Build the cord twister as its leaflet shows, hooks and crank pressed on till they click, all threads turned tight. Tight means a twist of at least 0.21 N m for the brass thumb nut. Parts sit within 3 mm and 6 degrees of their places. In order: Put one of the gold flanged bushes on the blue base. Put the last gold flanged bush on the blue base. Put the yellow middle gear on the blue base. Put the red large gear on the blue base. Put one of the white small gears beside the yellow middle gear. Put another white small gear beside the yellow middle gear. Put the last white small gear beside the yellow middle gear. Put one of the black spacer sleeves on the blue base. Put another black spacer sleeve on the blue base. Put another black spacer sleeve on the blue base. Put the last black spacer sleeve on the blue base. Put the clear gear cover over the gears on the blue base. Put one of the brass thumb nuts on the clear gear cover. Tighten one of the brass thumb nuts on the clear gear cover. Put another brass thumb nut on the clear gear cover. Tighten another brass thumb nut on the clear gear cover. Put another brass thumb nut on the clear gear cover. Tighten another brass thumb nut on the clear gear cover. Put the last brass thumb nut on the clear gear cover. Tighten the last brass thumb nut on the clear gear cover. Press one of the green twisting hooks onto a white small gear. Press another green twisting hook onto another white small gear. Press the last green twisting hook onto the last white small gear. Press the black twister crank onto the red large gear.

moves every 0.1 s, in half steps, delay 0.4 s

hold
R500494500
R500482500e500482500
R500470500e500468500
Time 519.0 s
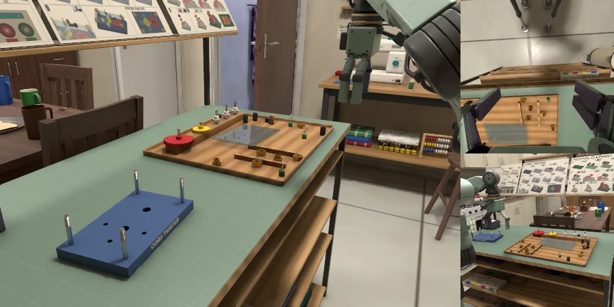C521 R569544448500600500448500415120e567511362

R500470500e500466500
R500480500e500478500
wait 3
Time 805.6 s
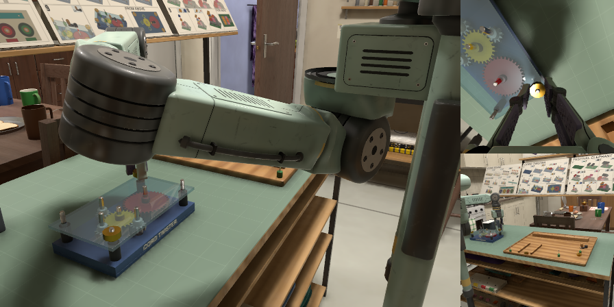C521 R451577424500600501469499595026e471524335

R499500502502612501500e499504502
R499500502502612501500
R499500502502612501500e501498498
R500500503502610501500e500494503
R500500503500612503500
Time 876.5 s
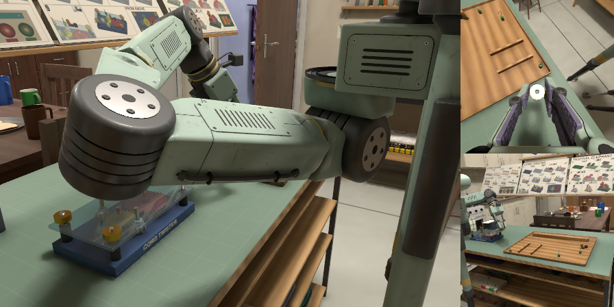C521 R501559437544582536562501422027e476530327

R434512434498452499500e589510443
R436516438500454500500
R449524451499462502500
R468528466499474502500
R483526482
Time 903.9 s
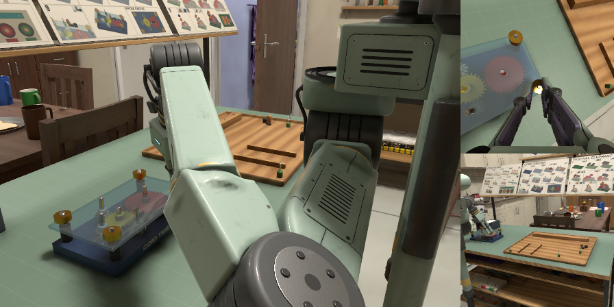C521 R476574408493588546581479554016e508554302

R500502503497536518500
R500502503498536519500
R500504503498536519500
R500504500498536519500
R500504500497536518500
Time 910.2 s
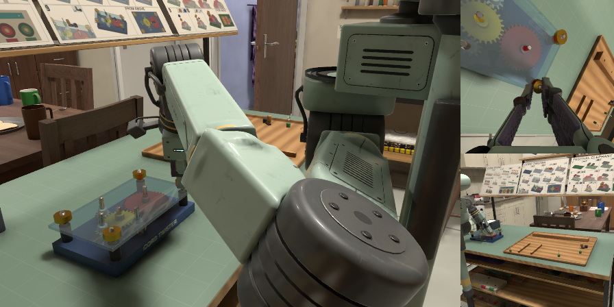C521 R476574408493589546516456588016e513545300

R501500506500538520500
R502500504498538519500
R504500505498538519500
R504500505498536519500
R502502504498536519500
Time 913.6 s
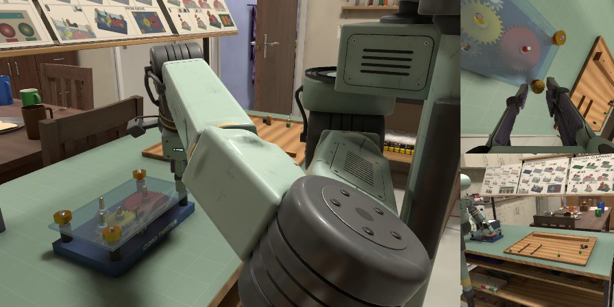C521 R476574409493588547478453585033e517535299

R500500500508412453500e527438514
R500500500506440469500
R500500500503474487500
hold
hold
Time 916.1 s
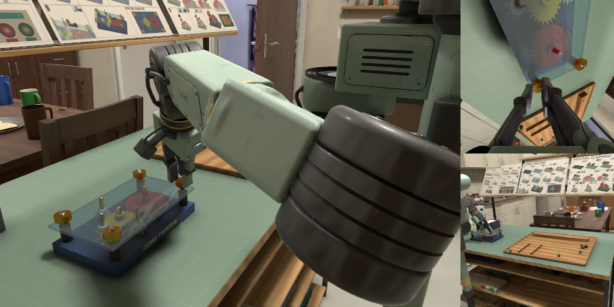C521 R476573408493588546439459568016e520529299

R498500503497536520500
R498500503497536520500
R498500503498538519500
R499500502498538519500
R498500503499536522500
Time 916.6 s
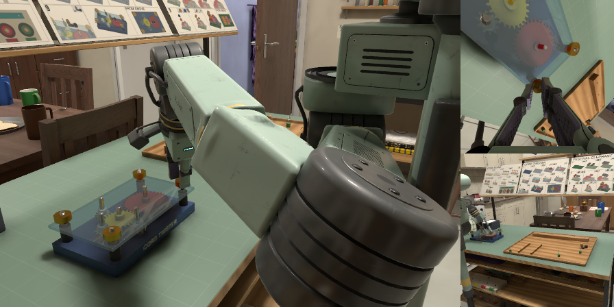C521 R476574408493588546468454583016e517536299

R498502503499536522500
R498502503497536520500
R499500502498536519500
R499500502498532516500
R499500502500518510500
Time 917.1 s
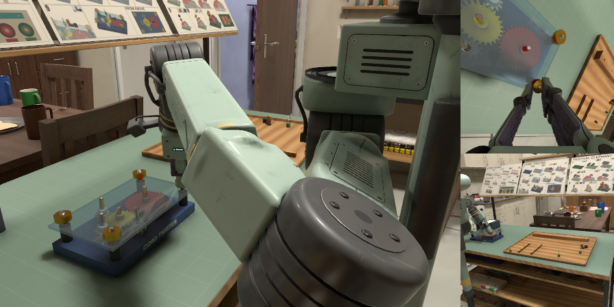C521 R476574408493588546506454589016e515542299

hold
hold
R502502501500500500518
hold
hold
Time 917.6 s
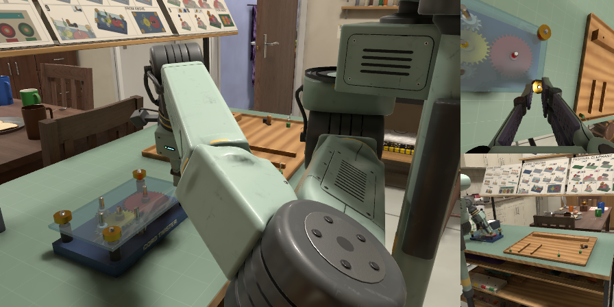C521 R476573408493588547529457586016e513546300

hold
hold
hold
R500500500500496497500
R500500500503468482500
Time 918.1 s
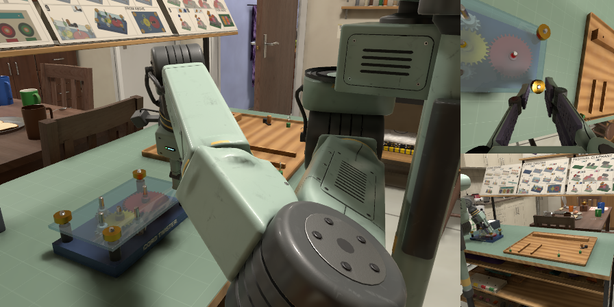C521 R476574409493588547529457586034e513546300

R500500500507432465500
R500500500507412455500
R500500500508406450500
R500498500508406450500
R501498498508406450500
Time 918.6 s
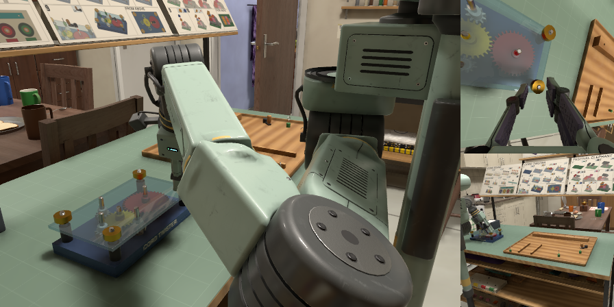C521 R476574408492588547493453588034e515542299

R500500500509406449500e528440506
R500500500509408452500
R500500500504438468500
R502500501503474487500
R500500500
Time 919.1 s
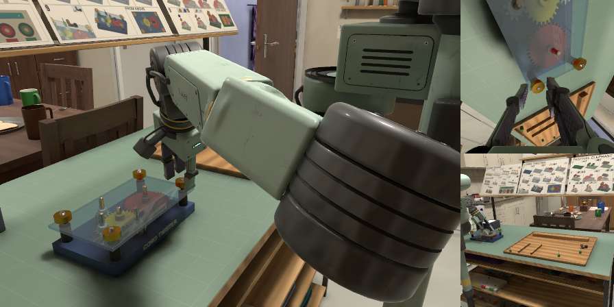C521 R476574409493588546418468548034e522524300

R498500499500500500500
hold
R500500500500500500481
hold
hold
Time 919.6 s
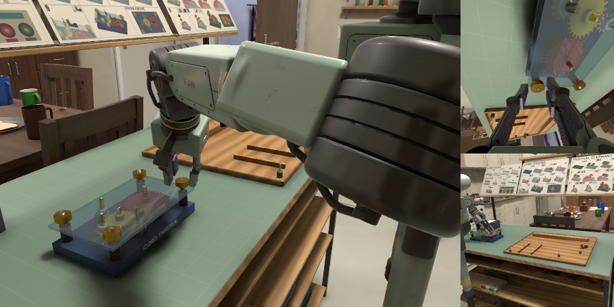C521 R476574409492588546405480522034e525518301

hold
hold
hold
R496500502500502503500
R499502502497534518500
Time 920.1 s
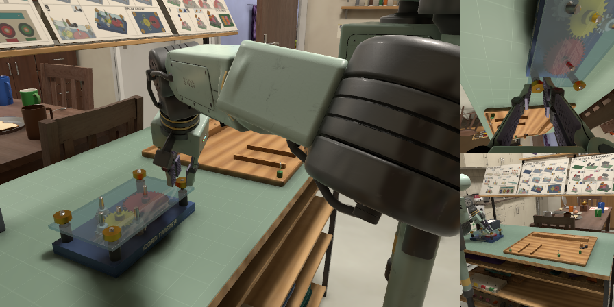C521 R476574408493588546404480522017e525518301

R499502502494572538500
R499502502493592548500
R499502502493600552500e465582490
R497504500491602554500
R497504500491600554500
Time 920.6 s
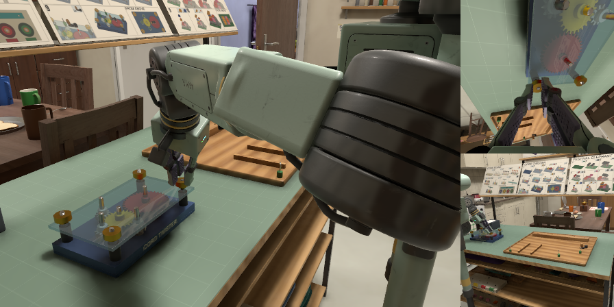C521 R476573408493588546416469545015e523523300

R499502502491600554500
R499500504493596552500
R499500504494578541500
R499500504496552528500
R500500503497540520500
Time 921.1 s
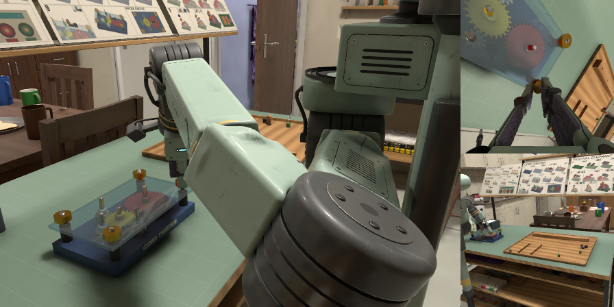C521 R476574408493588546504454589015e515542299

R500500503498536519500
R501500506499534517500
R502500504499534517500
R502500504498536519500
R502502504498536519500
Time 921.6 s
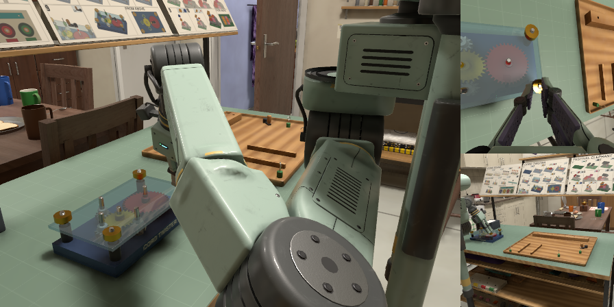C521 R476574408492589546559467574015e510550301

R502502504497536518500
R500502503498536516500
R499502504499534517500
R500502503498534519500
R500502503498536519500
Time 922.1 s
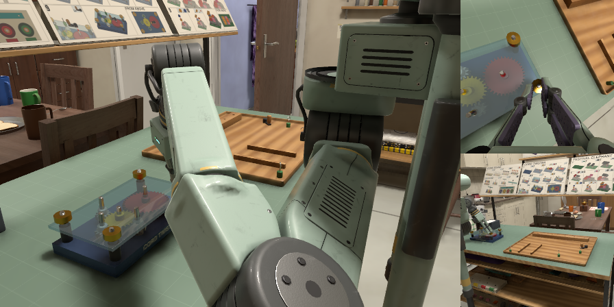C521 R476573408492588546584481551015e508555302

R500502503497536518500
R500502503497534518500
R500502500497534518500
R500504500497534518500
R499504502498536519500
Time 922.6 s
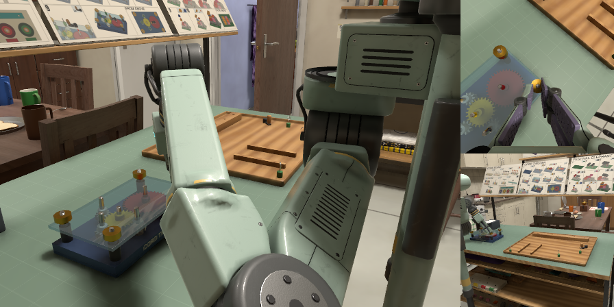C521 R476573409493588547598497521015e506560303

R499502502498534519500
R499502502495534519500
R499504502495534519500
R497504500498536519500
R497504500498536519500
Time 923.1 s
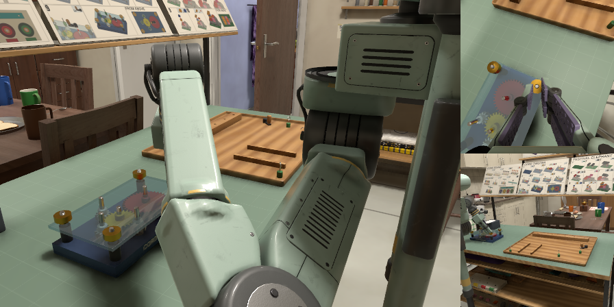C521 R476573409493588547598514489015e504564305

R497504500495534519500
R499504502495534519500
R499504502498532519500
R499502502499522512500
R500500503499510504500
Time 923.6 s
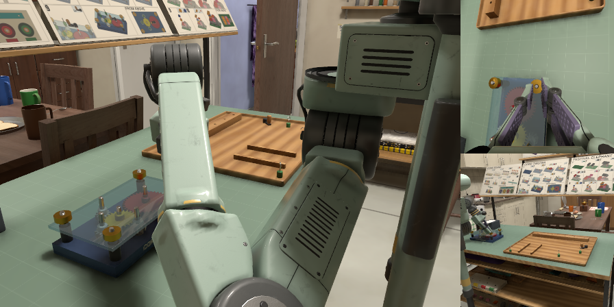C521 R476573409493588547586529457015e502568307

hold
hold
R499500502502498501519
hold
hold
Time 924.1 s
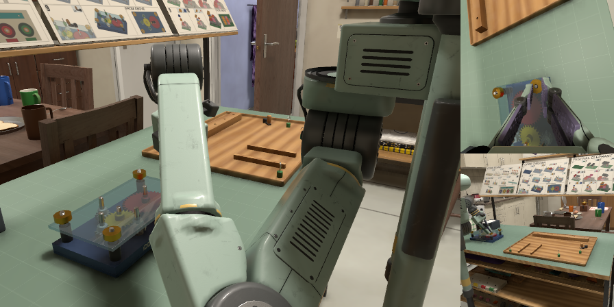C521 R476574409493588546574535443015e501570308

hold
hold
hold
R500500500500486493500
R500500500504448472500
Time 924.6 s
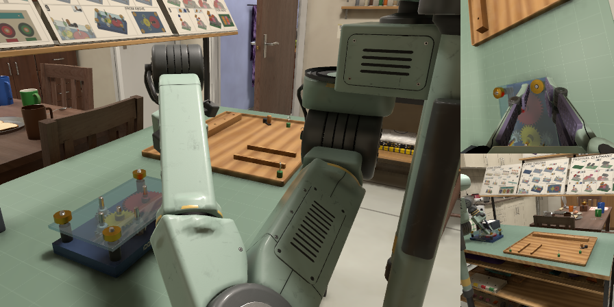C521 R476574409492588547574536444034e501570308

R500500500507416455500
R500500500508406450500
R500500500509404449500
R501500498509402449500
R500502497509402449500
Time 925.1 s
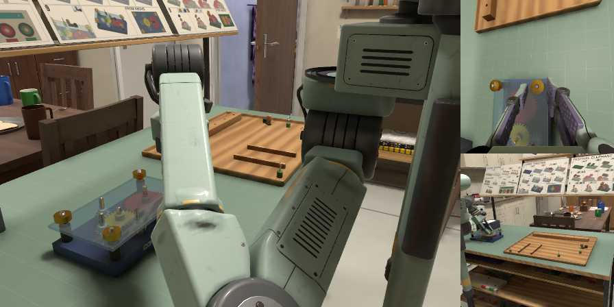C521 R476574409492588546594522474034e503566306

R500500500509404449500
R500500500509404449500
R500500500509404449500
R501500498507400448500
R501500498509404449500
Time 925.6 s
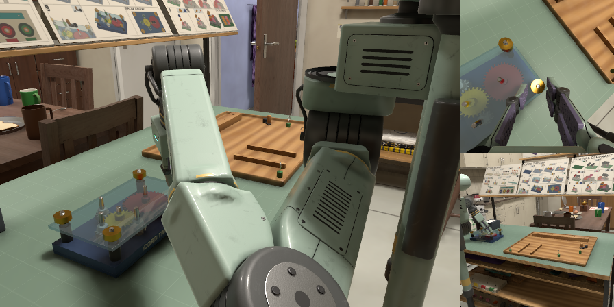C521 R476574409493588546578476558034e508555302

R500500500509404449500
R500500500509402449500
R500500500508404450500
R501500498508404450500
R500498500509406449500
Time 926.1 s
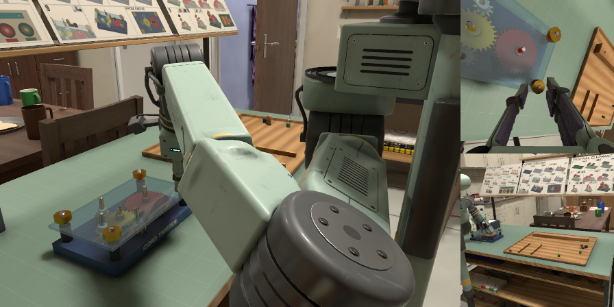C521 R476574409493588547488453587034e515540299

R500498500509402449500
R500500500507418458500
R502500501504454475500
R500500500
hold
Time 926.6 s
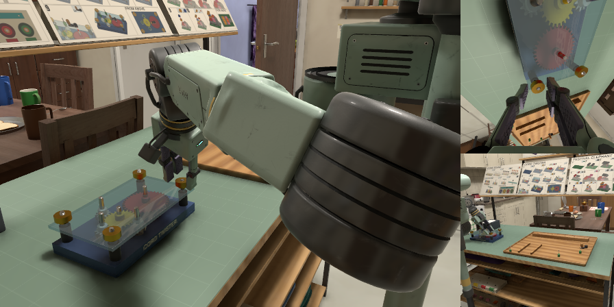C521 R476574409492588546410474534034e523522300

hold
R500500500500500500481
hold
hold
hold
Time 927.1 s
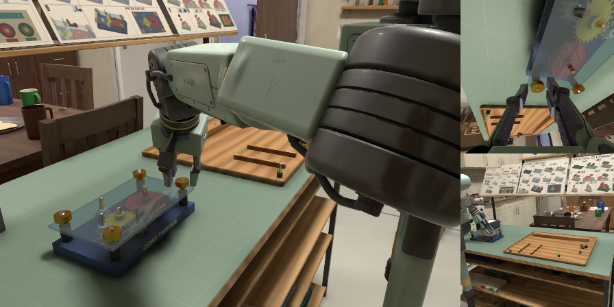C521 R476574409493588546402484515034e525517302

hold
hold
R499502502498516509500
R497502500496554528500e479550489
R497502500493584545500
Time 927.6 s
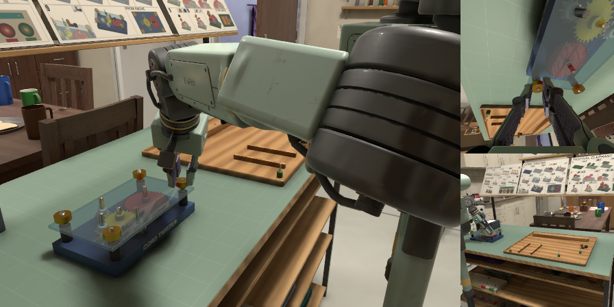C521 R476574408493588546402484515016e525517302

R496502502493598552500
R498502503493588548500
R496502502496548528500
R496502502500516510500
hold
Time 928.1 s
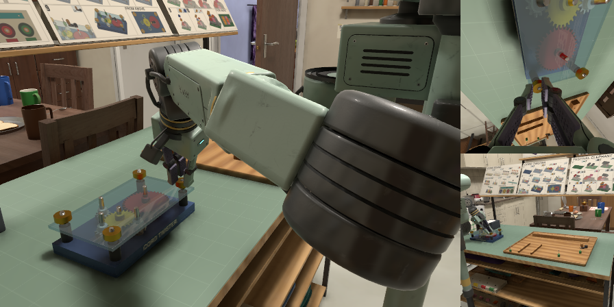C521 R476574408493588546431463561015e520529299

hold
R500500500500500500500
hold
hold
hold
hold
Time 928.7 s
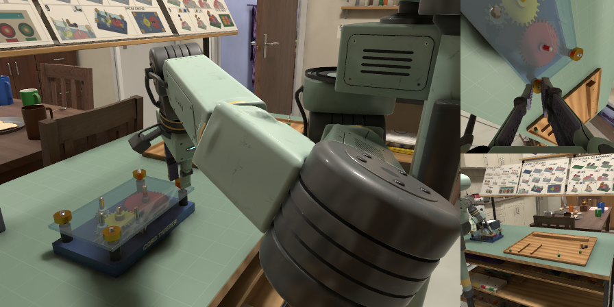C521 R476574408493588546450457575015e519533299

R499500502500500500519
hold
hold
hold
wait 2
R500500500500494497500
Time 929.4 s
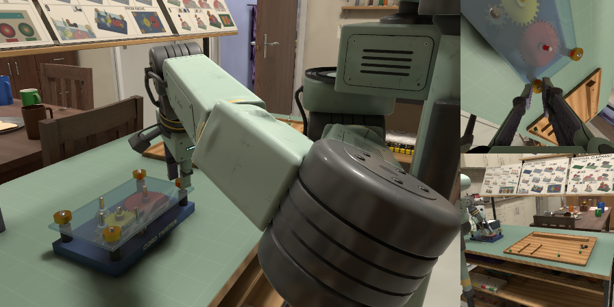C521 R476574408493588546450457575025e518533299

R500500500503466482500
R501500498506436466500
R501500498507420458500
R500500500506418456500
R500500500507416455500
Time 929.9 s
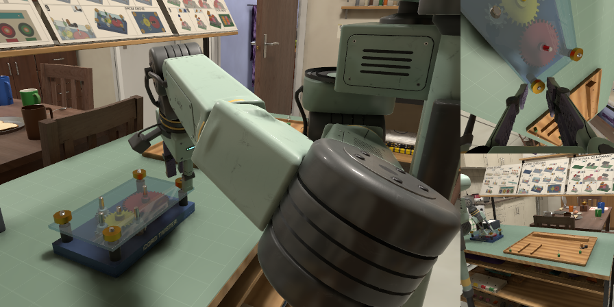C521 R476574408493588546446458573034e519531299

R502500501506422459500e525444514
R500500500504452475500
R500500500502482491500
hold
hold
